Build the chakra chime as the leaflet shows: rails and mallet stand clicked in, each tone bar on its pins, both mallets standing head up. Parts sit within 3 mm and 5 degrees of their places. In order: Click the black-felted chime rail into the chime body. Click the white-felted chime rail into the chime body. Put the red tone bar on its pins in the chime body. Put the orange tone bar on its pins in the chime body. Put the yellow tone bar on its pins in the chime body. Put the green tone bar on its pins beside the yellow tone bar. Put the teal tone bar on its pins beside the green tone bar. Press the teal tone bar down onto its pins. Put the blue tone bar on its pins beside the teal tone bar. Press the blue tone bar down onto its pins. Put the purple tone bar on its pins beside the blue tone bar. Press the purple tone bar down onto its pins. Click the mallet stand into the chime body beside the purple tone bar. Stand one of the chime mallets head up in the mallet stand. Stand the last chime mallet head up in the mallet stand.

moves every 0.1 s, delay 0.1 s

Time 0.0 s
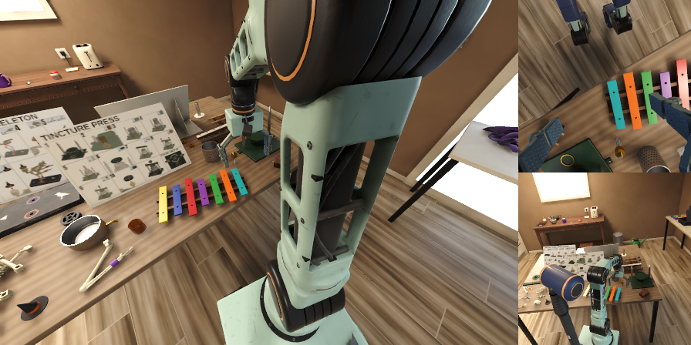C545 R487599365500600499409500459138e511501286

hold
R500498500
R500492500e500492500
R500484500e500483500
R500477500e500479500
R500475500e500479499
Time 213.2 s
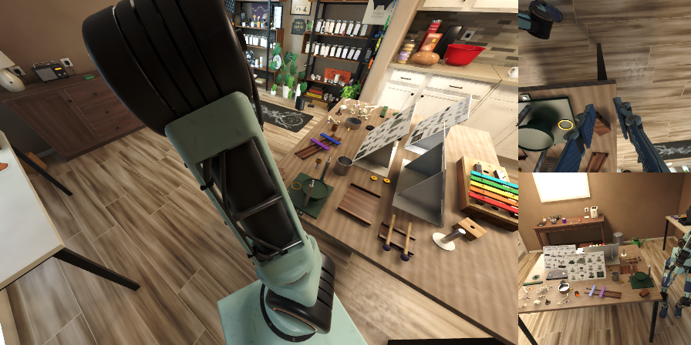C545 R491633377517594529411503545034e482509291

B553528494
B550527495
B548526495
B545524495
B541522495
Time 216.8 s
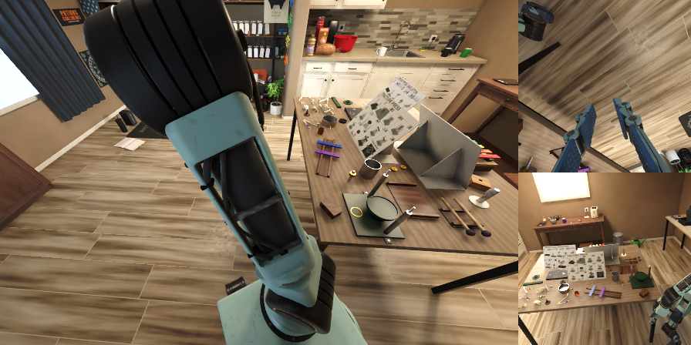C545 R491633377517594529411503545034e482509291

B552527440
B547524446
B541522453
B535519460
B528516467
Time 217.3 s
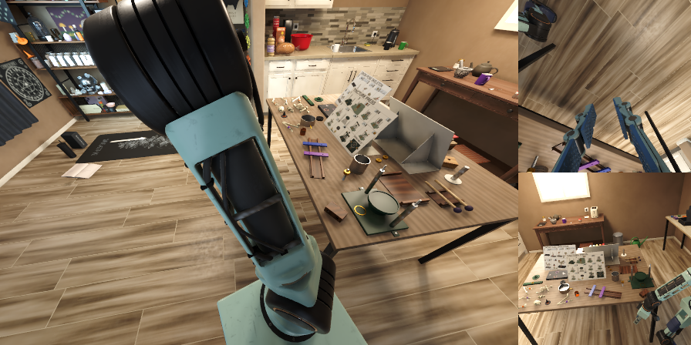C545 R491633377517594529411503545034e481509293

B521512475
B513508484
B506503493
B506501493
B515501484
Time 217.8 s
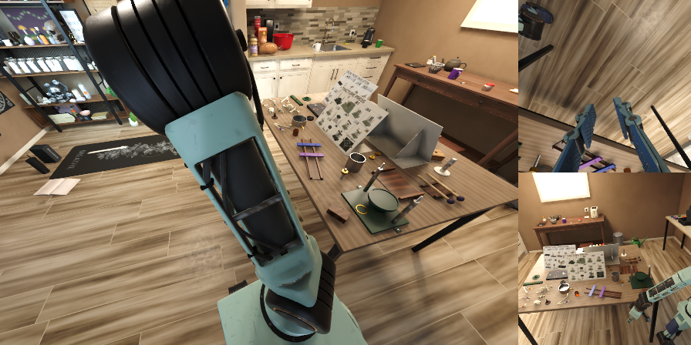C545 R491633377517594529411503545034e482509292

B529503470
B542503456
B551503446
B558503439
B561504436
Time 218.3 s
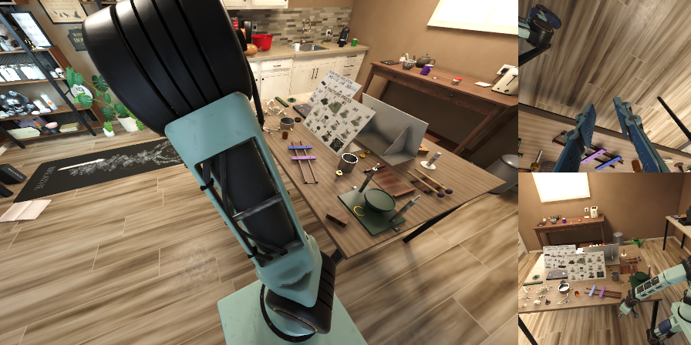C545 R491633377517594529411502545034e481509295

B561503436
B559503438
B554503443
B545503452
B534502463
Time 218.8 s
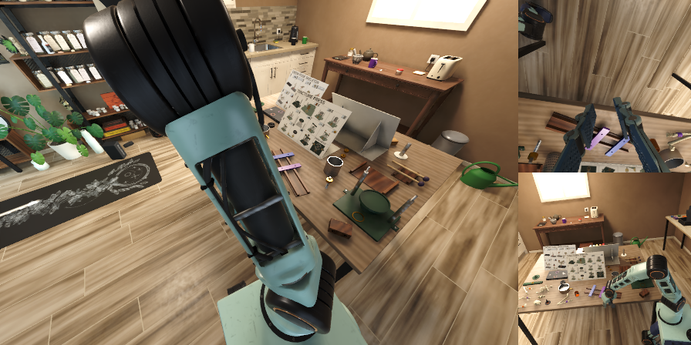C545 R491633377517594529411503545034e482509291

B522501476
B509501490
hold
hold
hold
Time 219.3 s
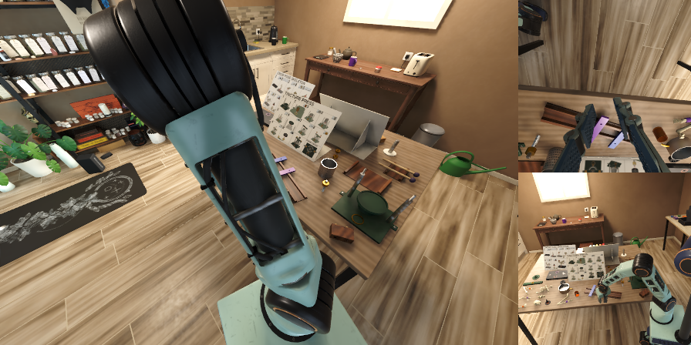C545 R491633377517594529411503545034e482509292

hold
hold
R502501505500502500505
R503502512500504499500
R505503522501507499500
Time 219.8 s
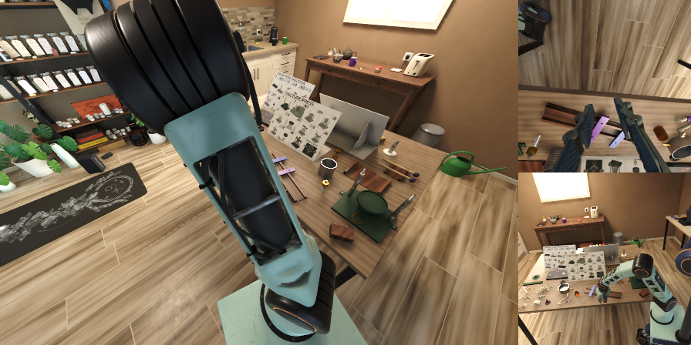C545 R492634380519594529412503547039e480510293

R508504530501510499500
R511505538501513498500
R512506542502515497500
R512508544503515497500
R513508545504515498500
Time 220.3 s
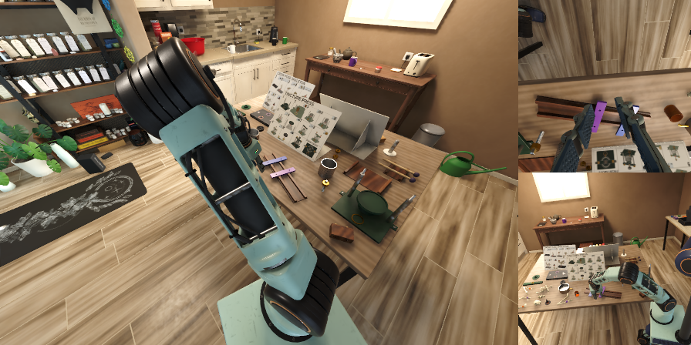C545 R497636398528593525425505566039e471520306

R513508544504515498500
R513509544504514497500
R513511543505514497500
R513513542505514497500
R512514536505513497500
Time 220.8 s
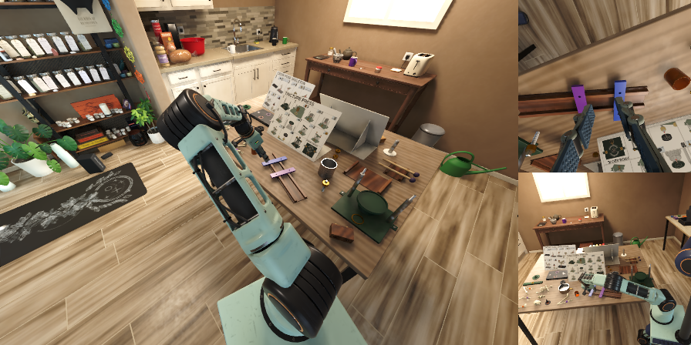C545 R504642422540589521447504585039e465541326

R510514530505511498500
R507511521504507499500
R505507512502504499500
R503503506502502499500
hold
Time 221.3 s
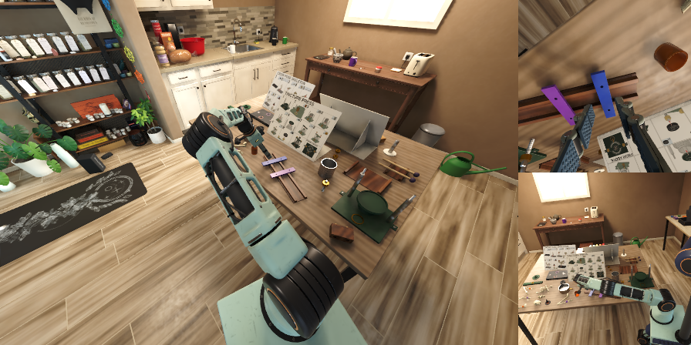C545 R509648434546587519461500592039e467558338

hold
hold
hold
R503504501
R506508502
R510515504499501500500
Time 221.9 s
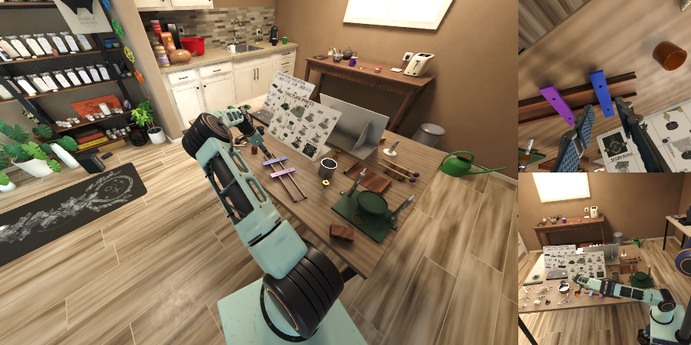C545 R509648435546586520461500592039e467558339

R513519505
R515523506
R514523506
R512520505
R509515504
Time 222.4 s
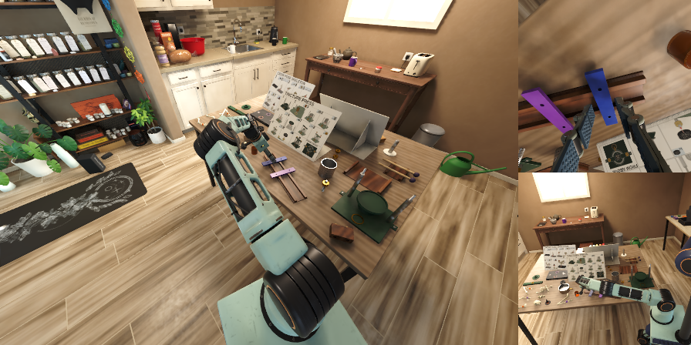C545 R516659437547587518462501592039e471565344

R505509502
R502505501
hold
hold
R500500500
